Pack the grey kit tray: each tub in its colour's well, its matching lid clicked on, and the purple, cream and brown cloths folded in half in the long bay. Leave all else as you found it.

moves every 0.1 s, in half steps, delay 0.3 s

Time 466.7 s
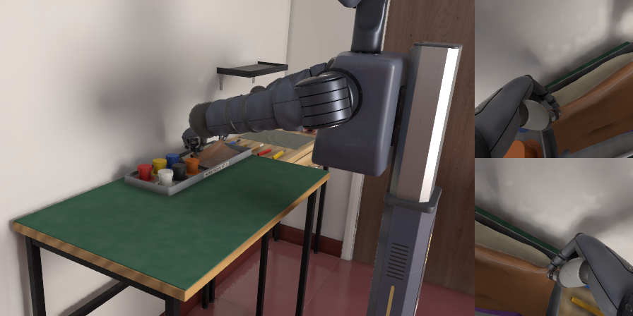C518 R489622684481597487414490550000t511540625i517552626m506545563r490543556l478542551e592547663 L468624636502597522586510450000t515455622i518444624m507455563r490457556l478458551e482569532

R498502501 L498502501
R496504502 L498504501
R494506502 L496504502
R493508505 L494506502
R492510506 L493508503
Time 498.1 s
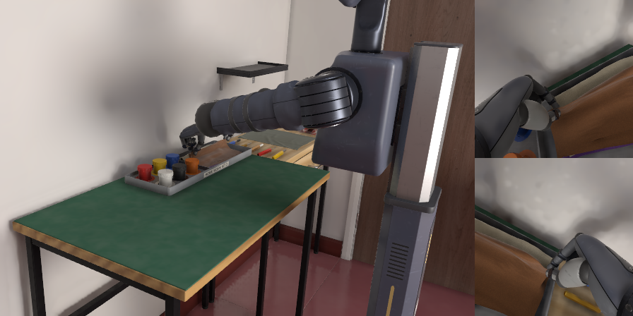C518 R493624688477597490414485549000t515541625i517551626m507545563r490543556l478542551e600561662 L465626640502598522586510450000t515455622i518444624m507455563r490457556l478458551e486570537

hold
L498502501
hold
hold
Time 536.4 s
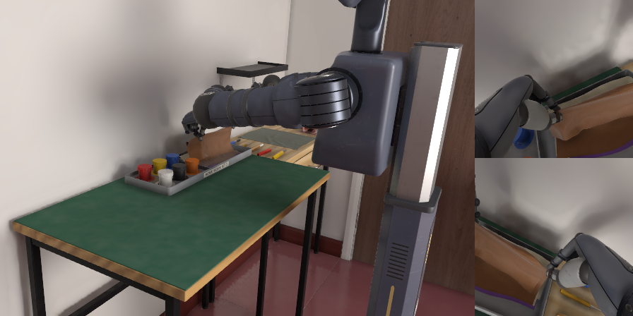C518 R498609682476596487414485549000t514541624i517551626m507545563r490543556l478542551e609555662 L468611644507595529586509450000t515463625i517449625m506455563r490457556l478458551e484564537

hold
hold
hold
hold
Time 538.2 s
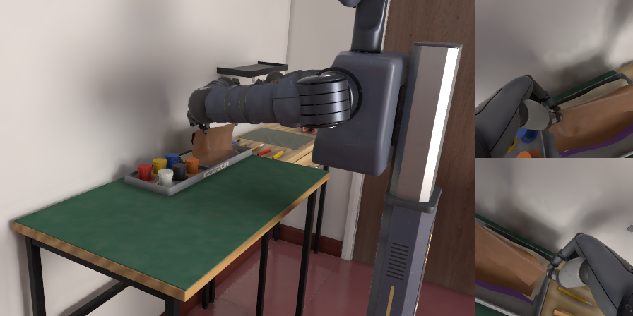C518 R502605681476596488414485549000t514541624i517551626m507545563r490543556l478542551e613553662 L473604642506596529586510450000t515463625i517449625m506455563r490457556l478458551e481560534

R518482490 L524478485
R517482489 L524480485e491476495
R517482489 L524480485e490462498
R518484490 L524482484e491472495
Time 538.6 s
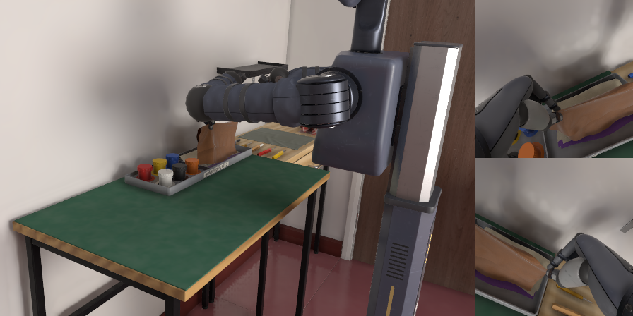C518 R506600679476596488414485549000t514541624i517551626m507545563r490543556l478542551e618551661 L478598639505596529586510450000t515463625i517449625m506455563r490457556l478458551e479558533

R516490491 L522488484
R514496492 L519494488
R512500493 L516498491
R509500496 L510500494
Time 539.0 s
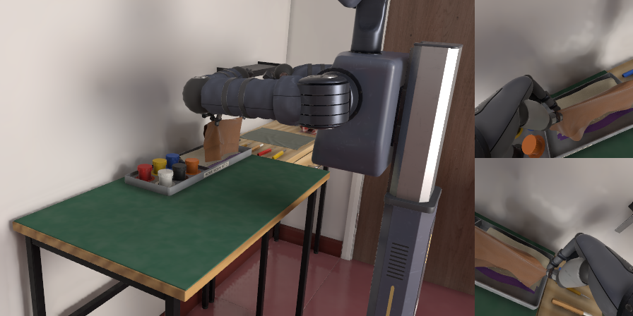C518 R509597677476596488414485549000t514541624i517551626m507545563r490543556l478542551e621550660 L483595636505596529586510450000t515463625i517449625m506455563r490457556l478458551e477553532

L507500495
hold
hold
hold
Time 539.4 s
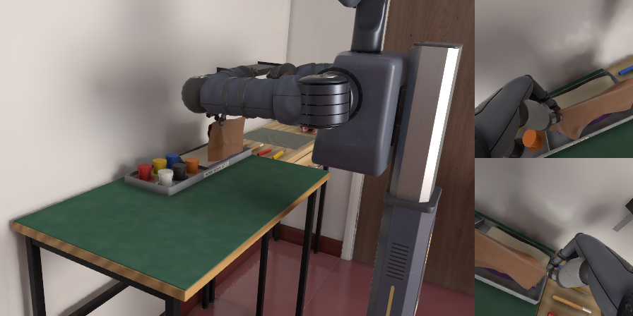C518 R511596676476596488414485549000t514541624i517551626m507545563r490543556l478542551e624549660 L487594634506596529586510450000t515463625i517449625m506455563r490457556l478458551e477553531

hold
L500498500
hold
hold
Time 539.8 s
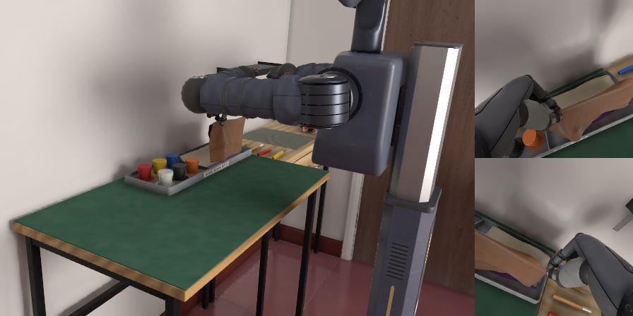C518 R511597676476596488414485549000t514541624i517551626m507545563r490543556l478542551e624549660 L487594634506596529586510450000t515463625i517449625m506455563r490457556l478458551e477553531

hold
hold
hold
hold
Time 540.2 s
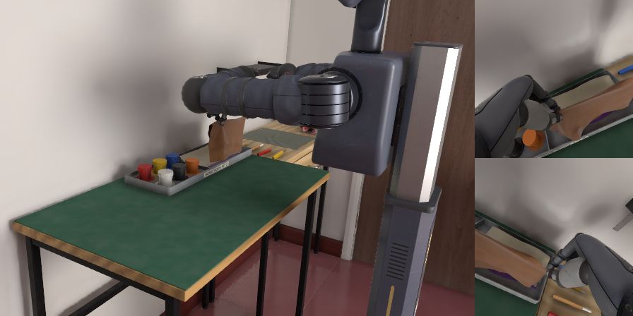C518 R511597676476596488414485549000t514541624i517551626m507545563r490543556l478542551e624549660 L487594634506596529586510450000t515463625i517449625m506455563r490457556l478458551e477553531

hold
hold
hold
R500502500 L496504500
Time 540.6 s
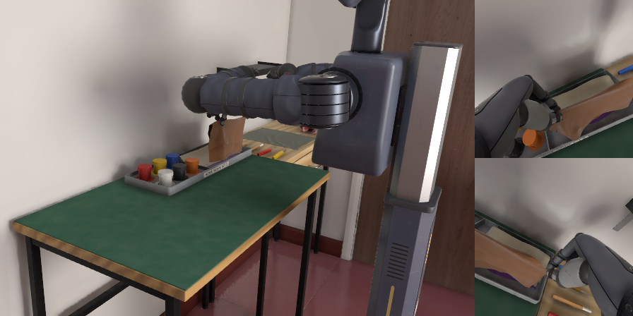C518 R511596676476596488414485549000t514541624i517551626m507545563r490543556l478542551e624549660 L487594634506596529586510450000t515463625i517449625m506455563r490457556l478458551e477553531

R498506501 L492506501
R494510502 L488510503
R491512504 L487514505
R487514505 L482518508
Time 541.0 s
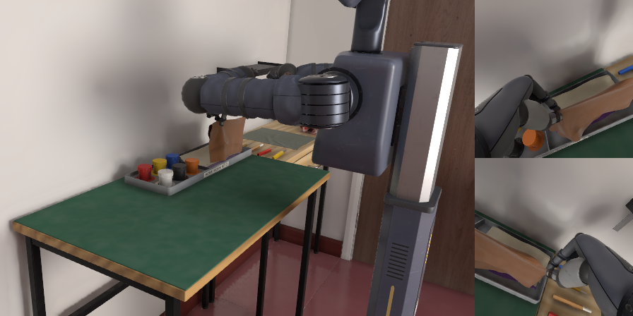C518 R511597676476596488414485549000t514541624i517551626m507545563r490543556l478542551e624549660 L486594634506596529586510450000t515463625i517449625m506455563r490457556l478458551e477553531

R482516510 L478520509
R481516512 L479520511
R479516513 L478520514
R479514511 L476518515
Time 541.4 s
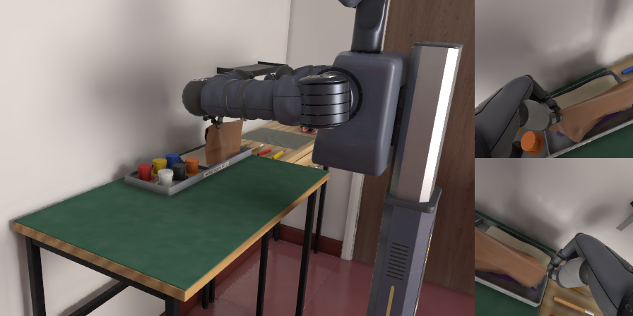C518 R508600677476596488414485549000t514541624i517551626m507545563r490543556l478542551e620551660 L482598636506596529586510450000t515463625i517449625m506455563r490457556l478458551e478555532

R479514513 L475518513
R479514513 L477518512e505498507
R479514513 L477518512e506498508
R479516511 L477516512e508508508
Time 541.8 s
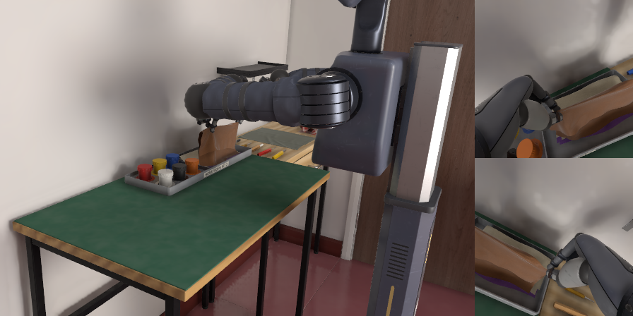C518 R504603680476596488414485549000t514541624i517551626m507545563r490543556l478542551e616552661 L478602639506596529586510450000t515463625i517449625m506455563r490457556l478458551e479557533

R479516511 L479518511
R482514510 L480516510
R486512508 L484514509
R490508506 L488510507
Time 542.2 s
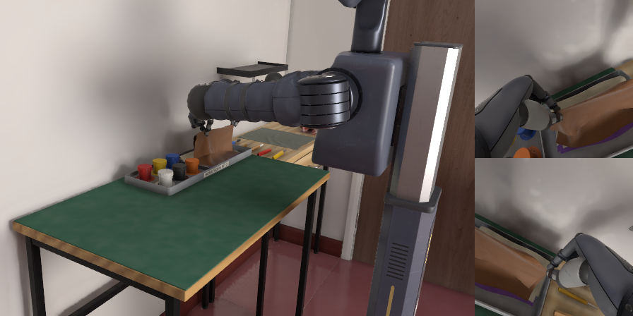C518 R499607683476596488414485549000t514541624i517551626m507545563r490543556l478542551e610555662 L472607642506596529586510450000t515463625i517449625m506455563r490457556l478458551e481559535

R493506505 L493506503
L496502502
hold
L499500498
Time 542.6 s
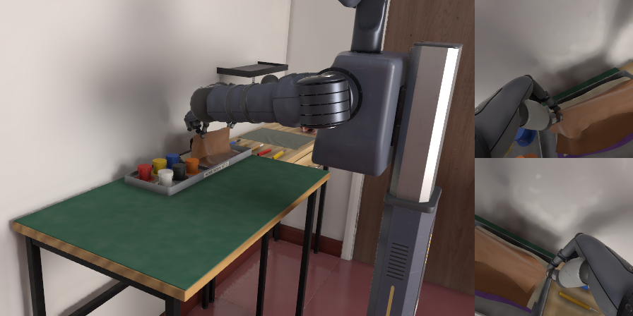C518 R497609684476596488414485549000t514541624i517551626m507545563r490543556l478542551e607556662 L470609644506596529586510450000t515463625i517449625m506455563r490457556l478458551e482560536

L499500498
hold
hold
hold
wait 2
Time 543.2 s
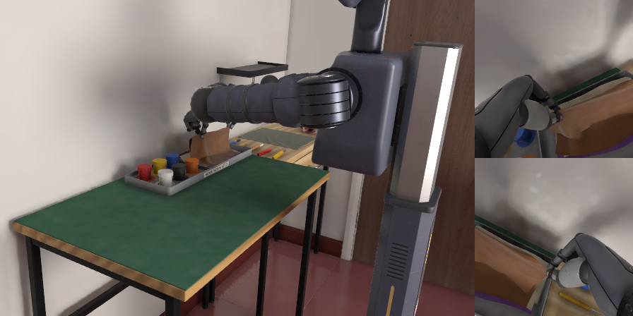C518 R496609684476596488414485549000t514541624i517551626m507545563r490543556l478542551e607556662 L469609644506596529586510450000t515463625i517449625m506455563r490457556l478458551e482560536

hold
R496502502 L496502502
R495504504 L494504502
R492508506 L491508504
R490512506 L487510505
R486514508 L484512509
R484516509 L482516510
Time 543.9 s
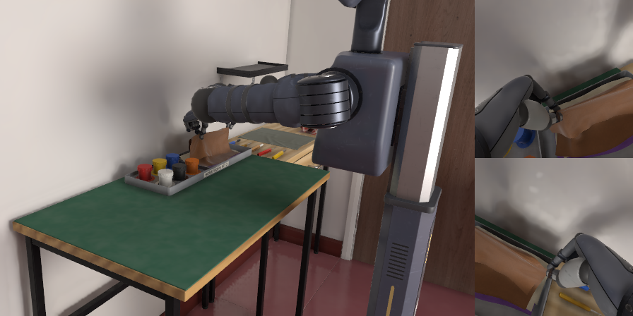C518 R496610685476596488414485549000t514541624i517551626m507545563r490543556l478542551e606557662 L469610644506596529586510450000t515463625i517449625m506455563r490457556l478458551e483560537

R482516510e478502500 L480518510
R482516510 L480518510
R483516511 L482516510
R484520509 L483518507
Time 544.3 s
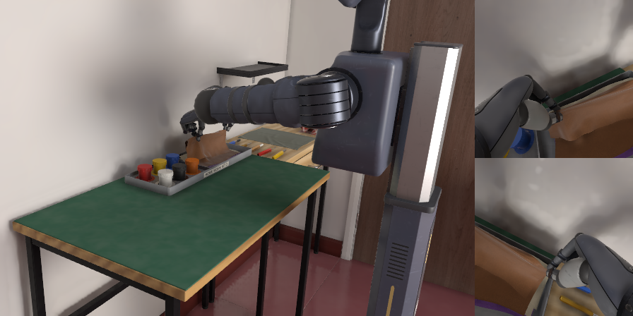C518 R493613686476596488414485549000t514541624i517551626m507545563r490543556l478542551e601558662 L465613646506596529586510450000t515463625i517449625m506455563r490457556l478458551e486562539

R484520509 L484518509
R484520509 L484520509
R485522511 L488522507
R486522508 L489522505
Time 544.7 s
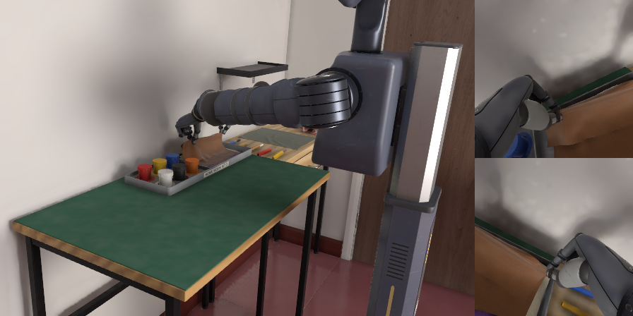C518 R489617688476596488414485549000t514541624i517551626m507545563r490543556l478542551e598560662 L462617648506596529586510450000t515463625i517449625m506455563r490457556l478458551e488563542

R490520506 L491520504
R493516505 L493516503
R495512504 L496512502
R496508502 L496508502
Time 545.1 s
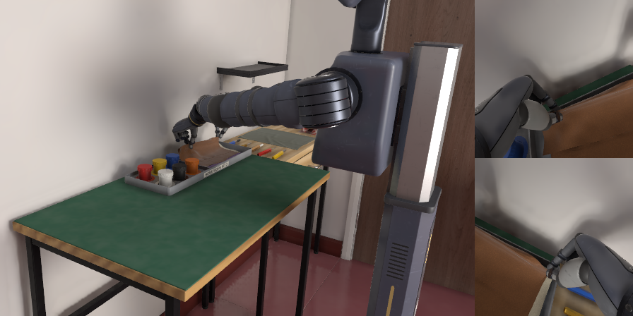C518 R486622690476596488414485549000t514541624i517551626m507545563r490543556l478542551e593562661 L459622650506596529586510450000t515463625i517449625m506455563r490457556l478458551e493565545

R498504501
R500502500
L499500498
L499500498
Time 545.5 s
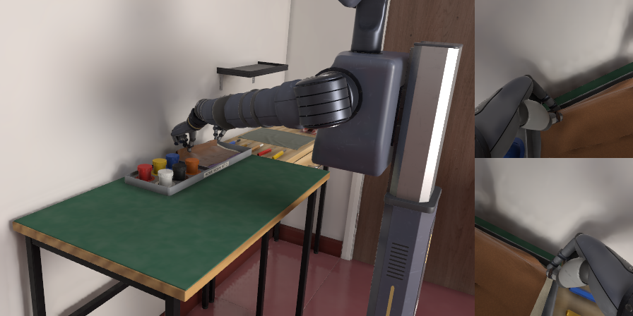C518 R484625691476596488414485549000t514541624i517551626m507545563r490543556l478542551e591564661 L457625650506596529586510450000t515463625i517449625m506455563r490457556l478458551e497566547

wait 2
R500500500 L502500499
R500502500 L504502498
R502504499 L503506497
R504506498 L505508496
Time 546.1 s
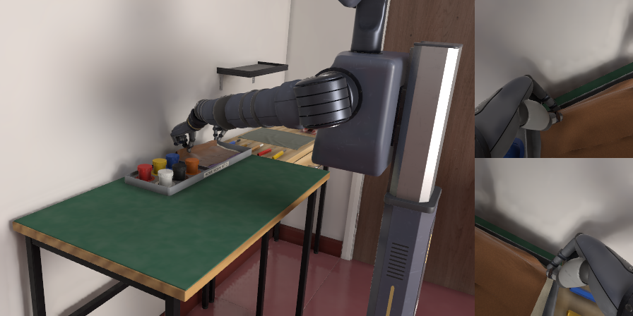C518 R484625691476596488414485549000t514541624i517551626m507545563r490543556l478542551e591564661 L457625650506596529586510450000t515463625i517449625m506455563r490457556l478458551e496567547

R504508498 L508508494
R504508498 L510508494
R506508498 L510508494
R507506497 L512506493
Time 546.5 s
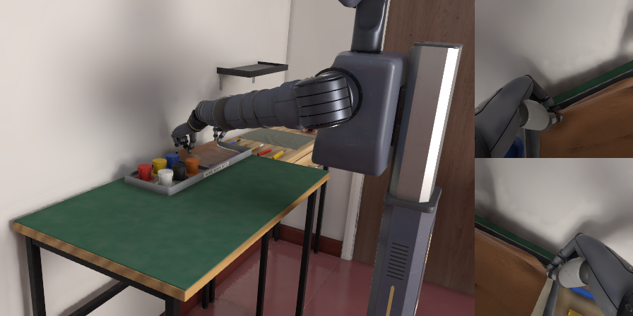C518 R485626691476596488414485549000t514541624i517551626m507545563r490543556l478542551e591564661 L458626650506596529586510450000t515463625i517449625m506455563r490457556l478458551e496567546

R507504497 L514504492
R506504498 L512504493e487496490
R506502500 L512502493
R506502500 L512500493
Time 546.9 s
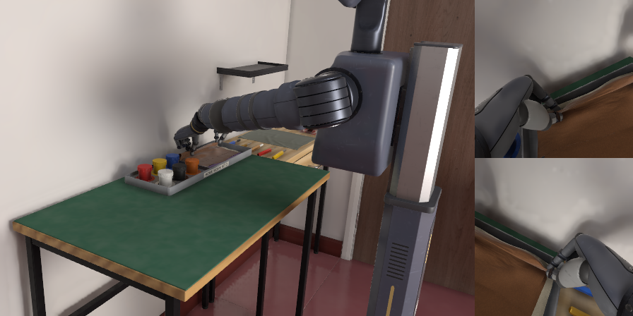C518 R486627691476596488414485549000t514541624i517551626m507545563r490543556l478542551e592565661 L461628649506596529586510450000t515463625i517449625m506455563r490457556l478458551e493569544

R506500500 L512502493
R506500498 L511502495
R504500498 L507500497
L505500496
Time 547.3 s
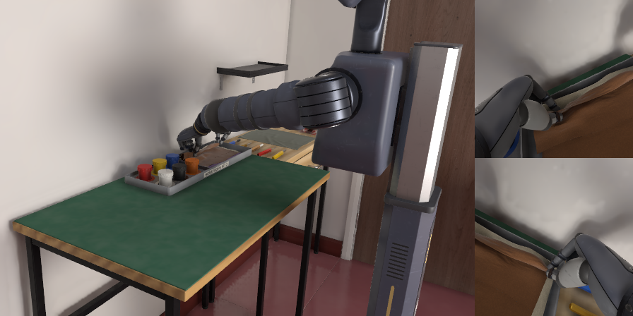C518 R487628690476596488414485549000t514541624i517551626m507545563r490543556l478542551e593565661 L464628647505596529586510450000t515463625i517449625m506455563r490457556l478458551e491568542

R502500499
hold
hold
hold
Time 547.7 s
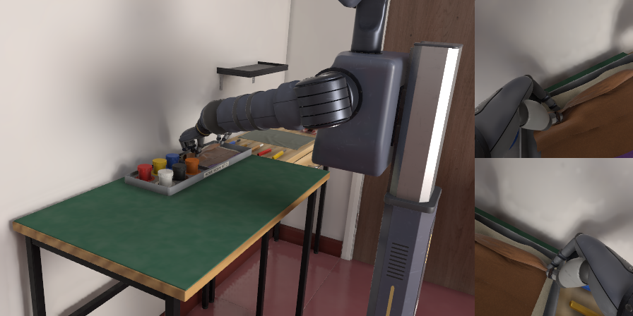C518 R488628690476596488414485549000t514541624i517551626m507545563r490543556l478542551e594565661 L466628647506596529586510450000t515463625i517449625m506455563r490457556l478458551e490569541

R500494500 L498496501
R500490500 L498490501
R502484499 L496484502
R502480499 L496480500
R502474499 L494476500
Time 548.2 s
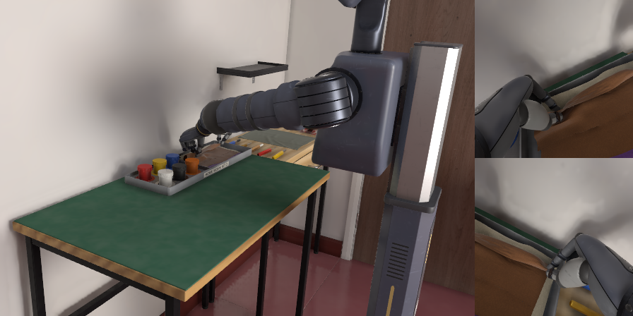C518 R488628690476596488414485549000t514541624i517551626m507545563r490543556l478542551e594565661 L465628647506596529586510450000t515463625i517449625m506455563r490457556l478458551e490569541

R503470497 L493472503
R505468496 L494472502
R508470494 L497474499
R514472492 L503476497
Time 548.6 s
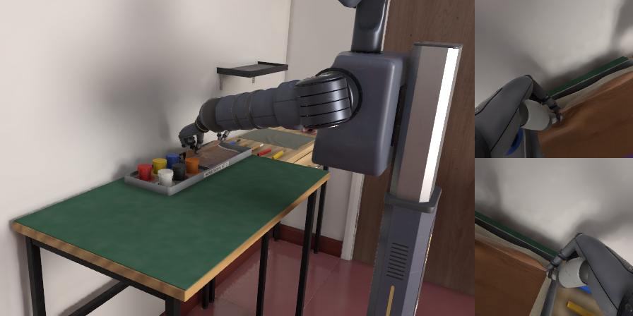C518 R488624690476596488414485549000t514541624i517551626m507545563r490543556l478542551e595563661 L465624647506596529586510450000t515463625i517449625m506455563r490457556l478458551e489567541

R515474489 L507476495
R517476489 L508478494
R517476489 L508480494
R517476489 L508480494
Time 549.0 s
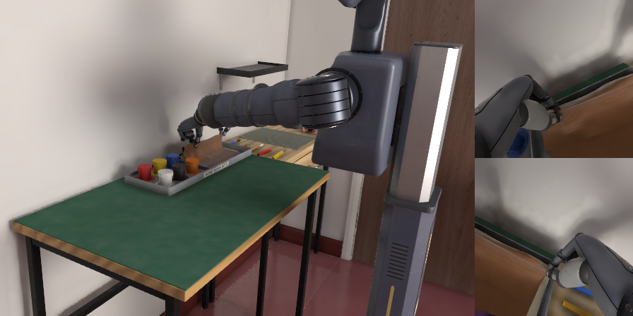C518 R490617688476596488414485549000t514541624i517551626m507545563r490543556l478542551e599560662 L464619647506596529586510450000t515463625i517449625m506455563r490457556l478458551e487564540

R517476489 L507478495
R519476488 L507478495
R519476488 L508480494e491484493
R519478488 L510482494
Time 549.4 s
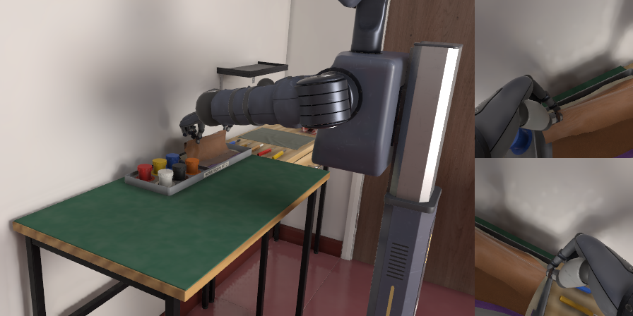C518 R494612686476596488414485549000t514541624i517551626m507545563r490543556l478542551e605557662 L466614646506596529586510450000t515463625i517449625m506455563r490457556l478458551e485562538

R521480487 L512484493
R522488486 L518492490
R525494483 L521500487
R528498484 L521504487
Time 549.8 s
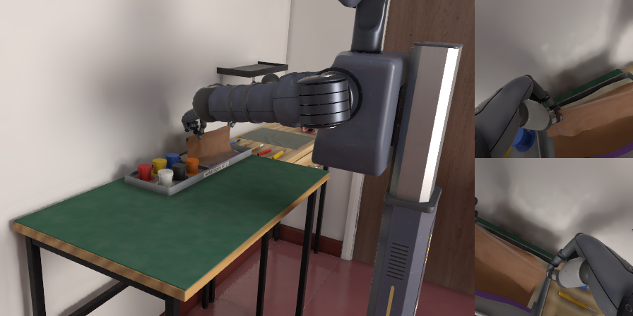C518 R498607683476596488414485549000t514541624i517551626m507545563r490543556l478542551e610555662 L468609645505596529586510450000t515463625i517449625m506455563r490457556l478458551e483560537

R526498485 L521504487
R522500486 L521504489
R519502488500500500500 L520504490
R514502492 L514502492
